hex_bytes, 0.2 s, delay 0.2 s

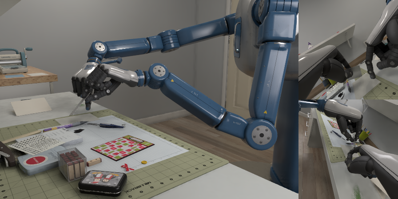R -255 266 1084, -3 99 -14, -16 -15 -98, 0, tips 47 110 134, 41 156 172, 7 57 91, -14 53 83, -31 53 77. L -234 191 925, -73 64 -23, 61 77 19, 0, tips 22 -56 176, 23 -75 178, 9 -62 97, -14 -58 86, -30 -57 78. Camera 284, 0 22 98, 100 1 0

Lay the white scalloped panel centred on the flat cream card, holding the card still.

8047F8800800800800FFF80080080080080080080080080080080080080080080080980A803800800800FFF800800800800800800800800800800800800800800800
